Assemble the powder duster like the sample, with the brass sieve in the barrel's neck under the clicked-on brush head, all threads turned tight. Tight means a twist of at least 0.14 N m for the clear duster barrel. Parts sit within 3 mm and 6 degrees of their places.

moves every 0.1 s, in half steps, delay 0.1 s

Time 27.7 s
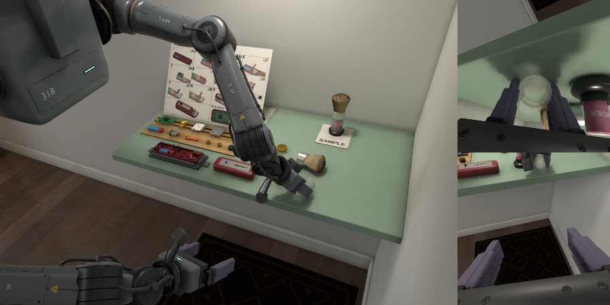C537 R482665370553553566583485445094e372605320 L543677433554579530451500587040e486574464

L500498500
L500490500
L500476500
L500456500
L498442501497498499500
L491438499485490495500
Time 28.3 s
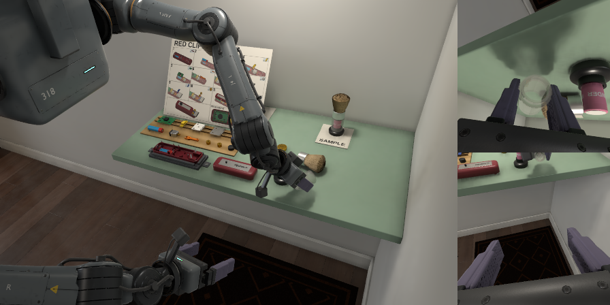C537 R482665370553553566583485445094e372605320 L543669433554579530451501587040e487570465

L481440494473480489500
L472446493457466481500
L462454490444456480500
L461462491437454480500
L463470492434454483500
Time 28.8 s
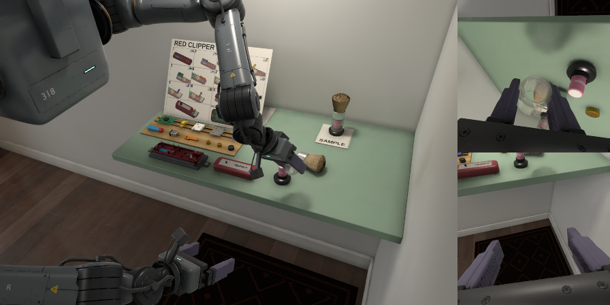C537 R482665370553553566583485445094e372605320 L535654431559579516432539562040e492558478

L471488498434452488500
L479506506433452490500
L483518511430454494500
L486524514429456498500
L488522515430456502500
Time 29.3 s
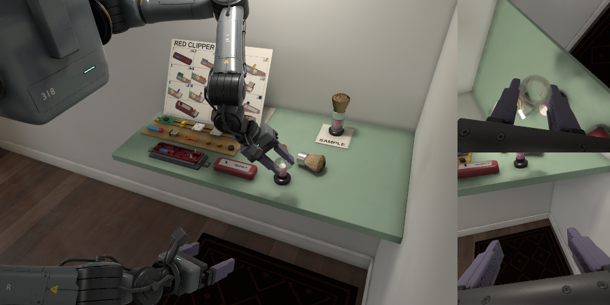C537 R482665369553554566583485445094e372605320 L529654432566575493425565491040e496561496

L492520518429458504500
L499512526428460507500
L506502534429462511500e483512617
L512496538431464514500e475504613
L516492537435468515500e470504600
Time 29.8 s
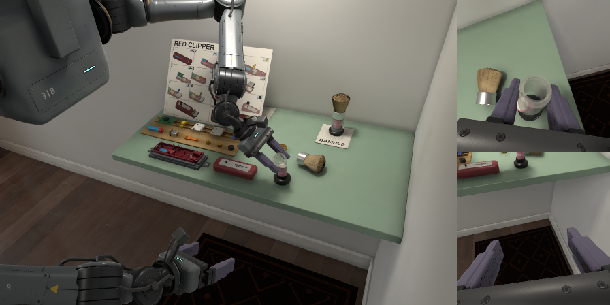C537 R482665370553553566583485445094e372605320 L528657439569567472439531427040e494569524

L512494528451478511500
L508496516469488509500
L505498507487494505500
L503498501496498501500
L500500500
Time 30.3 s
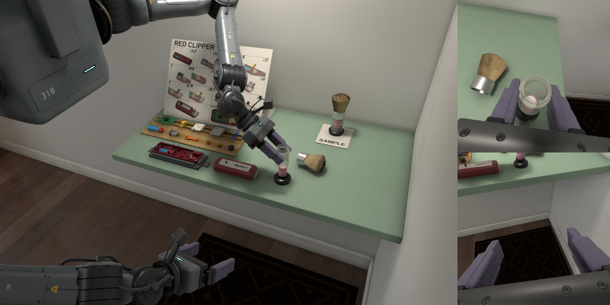C537 R482665370553553566583485445094e372605320 L530656445569562462451500413040e488571540

hold
L500502500
L502508499
L504518499502502499500
L502524499
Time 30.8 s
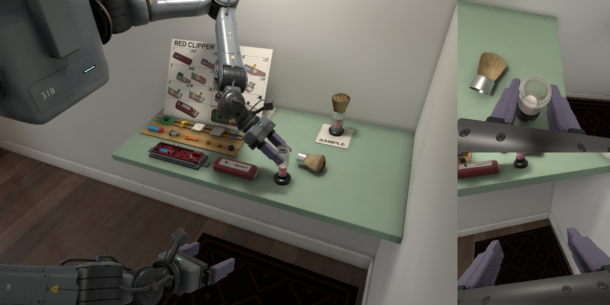C537 R482665370553553566583485445094e373605320 L530657445569562461451500413040e488571540

L500526500
L500528500e499522496
L500526500e496528499
L498524501
L500518500499500498500
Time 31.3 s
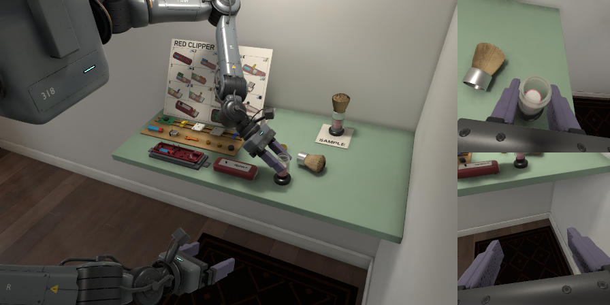C537 R482665370553554566583485445094e373605320 L531665445568562462451501413040e488576539

L500514500
L500510500
L500506500
hold
hold
L500500500
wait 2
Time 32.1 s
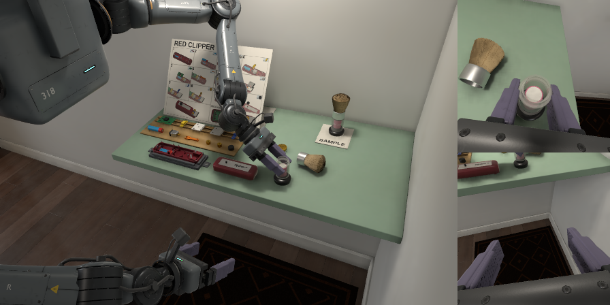C537 R482665370553553566583485445094e373605320 L531667445569561461450501413040e488578538

hold
L500500500500500500516
hold
hold
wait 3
R504500505500500500481 L496498501
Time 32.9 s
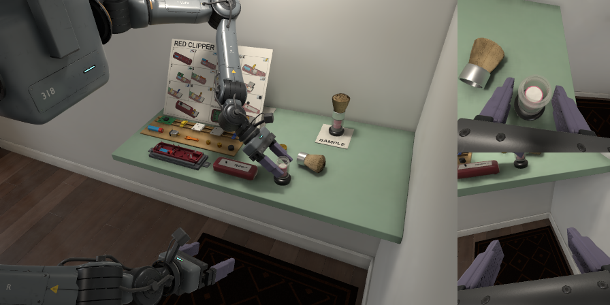C537 R482665370553553566583485445094e373605320 L531667445569561461450501413056e488578538

R511500517502500499500 L491492505
R524500536504500501500 L483482512501498502500
R540498562505500502500 L473464518499498503500
R552496579507502502500 L469448515495494508500
R557498586509502501500 L477440508489482521500
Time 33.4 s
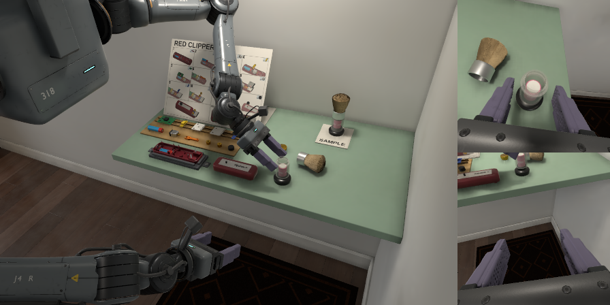C537 R489664380553552568583488445075e378608323 L525661448568562462452499412056e487576542

R554498585506502500500 L487434500484472533506
R551496577506502500500 L499434496482466538500e510470486
R547496572506500500500 L505436496481460541500e520462474
R548498574507500502500 L505444496482454545500e521460458
R552498583507502502500 L507450495484446549500
